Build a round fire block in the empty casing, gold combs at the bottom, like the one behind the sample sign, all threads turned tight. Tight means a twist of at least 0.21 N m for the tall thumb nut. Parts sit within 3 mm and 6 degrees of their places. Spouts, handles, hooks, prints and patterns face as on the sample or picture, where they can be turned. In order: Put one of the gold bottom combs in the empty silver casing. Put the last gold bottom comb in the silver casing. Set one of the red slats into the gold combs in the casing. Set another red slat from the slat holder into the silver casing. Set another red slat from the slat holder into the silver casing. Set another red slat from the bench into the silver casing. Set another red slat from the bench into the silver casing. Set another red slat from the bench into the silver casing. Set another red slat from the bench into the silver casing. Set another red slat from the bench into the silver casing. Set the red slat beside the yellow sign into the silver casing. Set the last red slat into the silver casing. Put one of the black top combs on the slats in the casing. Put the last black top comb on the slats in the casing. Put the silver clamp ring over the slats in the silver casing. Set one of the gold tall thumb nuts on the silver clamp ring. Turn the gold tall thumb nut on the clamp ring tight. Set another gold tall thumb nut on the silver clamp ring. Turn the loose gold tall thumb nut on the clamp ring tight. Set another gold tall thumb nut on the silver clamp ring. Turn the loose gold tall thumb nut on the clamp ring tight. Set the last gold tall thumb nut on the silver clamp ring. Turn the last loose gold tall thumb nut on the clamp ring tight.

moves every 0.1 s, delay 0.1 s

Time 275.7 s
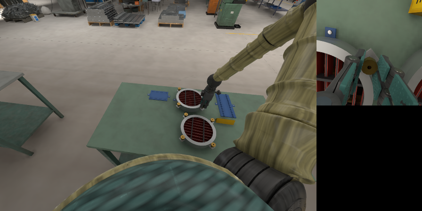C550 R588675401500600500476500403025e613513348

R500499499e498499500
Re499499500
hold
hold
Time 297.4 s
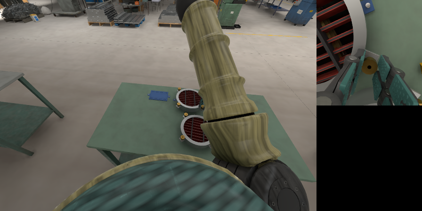C550 R588678400500600499560500420025e525522371

R499499500500506500500
hold
hold
hold
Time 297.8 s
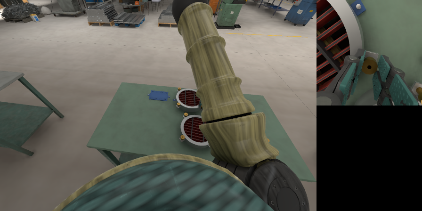C550 R587678401500600499555500417033e524523371

R499499500
hold
R500500500500498500500
R500500499500487500500
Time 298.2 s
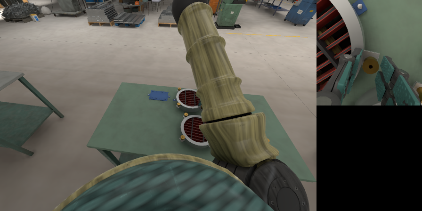C550 R587678401499600499556500417035e524522371

R500499499500474500500
R500499499500461500500
R500500500501453500500
R500499500501449501500
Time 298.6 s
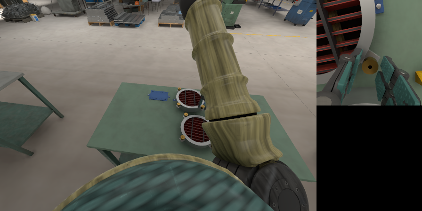C550 R587678401500600500591500459035e534517370

R499499499500448501500
R499500499500448500500
R499500500500449500500
R499499500500449500500
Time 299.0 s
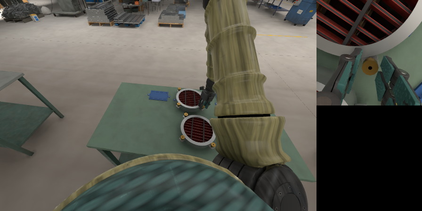C550 R587678401500600500593500536035e549511368

R500499499500449500500
R500499499500449500500
R500500499500450501500
R500499500500450501500
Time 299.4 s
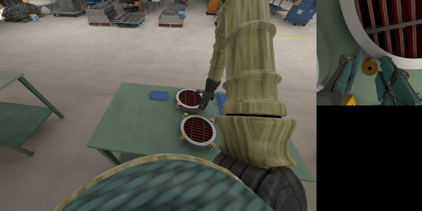C550 R587678401501600500550500587035e558509366

R500500499500449500500
R499499500500449500500
R499499500500449500500
R499499499500450500500
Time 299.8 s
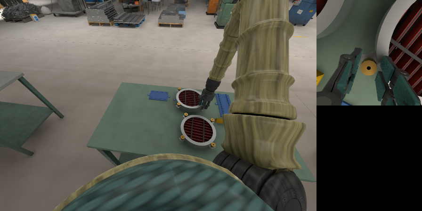C550 R587678401501600500464500593035e572507363

R500500499500451501500
R500500499500458501500
R500500500500467500500
R499499500500482500500
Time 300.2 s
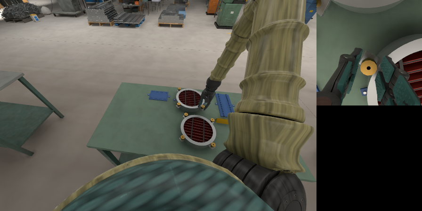C550 R587678401500600500415500553035e580507361

hold
hold
R500500499500501500487
hold
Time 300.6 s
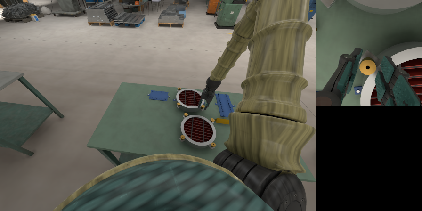C550 R587678401500600500413500549031e581507360

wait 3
R499499500500500500496
hold
hold
R498499500500513500500
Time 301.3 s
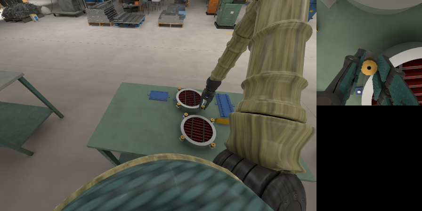C550 R587678401500600500413500549025e581507360

R498499500500527499500
R498499500500539499500e484500504
R498499500500547499500
R499499500500550500500
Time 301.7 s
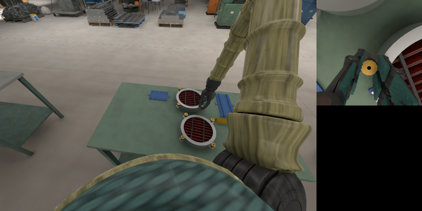C550 R588678401500600500444500583025e577507361

R499499500500551500500
R499499500500552499500
R498499500500551499500
R498499500500550499500
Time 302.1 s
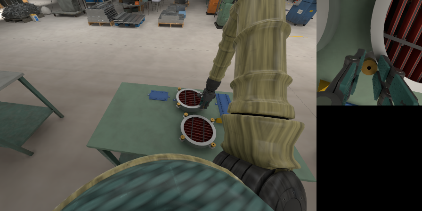C550 R587678401500600500518500598025e568507364

R499499499500551500500
R499499499500550500500
R499499499499550499500
R498499499499551499500
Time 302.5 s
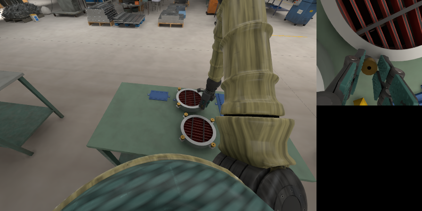C550 R587678401500600500586500550025e552510367

R498499499500551499500
R498499499500550499500e467512506
R498499499500550500500
R498499499499550500500
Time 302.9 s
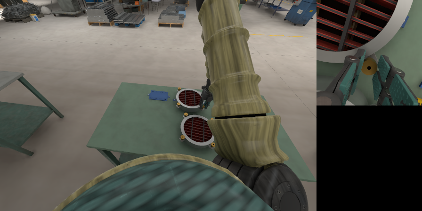C550 R587678401500600500599500485025e541514369

R498499499499549500500
R498499499499541499500
R498499499500532499510
R498499500500518500500
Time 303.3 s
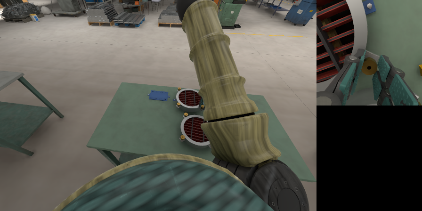C550 R588678401500600500567500426025e528521371

hold
R500500499
R500500499500498499500
R500500499500487500500
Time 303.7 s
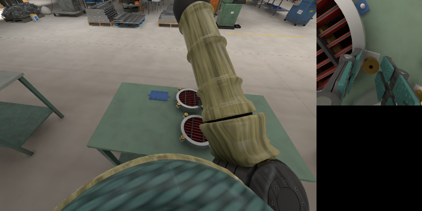C550 R587678401500600500560500420035e525522371

R500499499500473500500
R500499499500459500500
R500499500500451500500
R500500500500448500500
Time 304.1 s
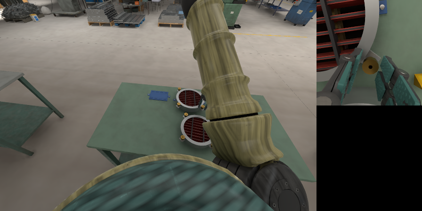C550 R587678401500600500590500456035e531518371

R499500500500447500500
R499499499500447501500
R500499499500447501500
R500499500500448500500
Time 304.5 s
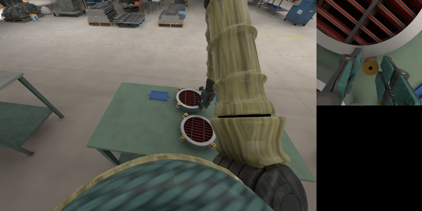C550 R587678401500600499590500543035e550511368

R499499500500447500500
R499499500500448500500
R500500499500447501500
R501499499500447501500
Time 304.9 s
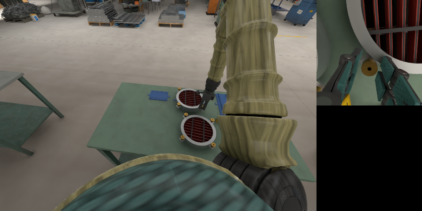C550 R587678401501600500540500592035e560509366

R500500499500448500500
R499500500500448500500
R499499500500448500500
R499499499500447501500
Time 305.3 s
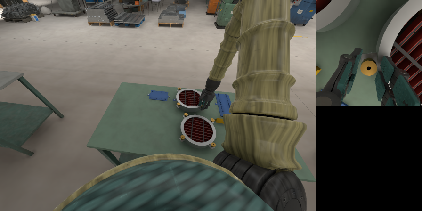C550 R587678401501600500461500592035e571507363

R500499499500449501500
R500500499500456500500
R499500500500467500500
R499499500500482500500
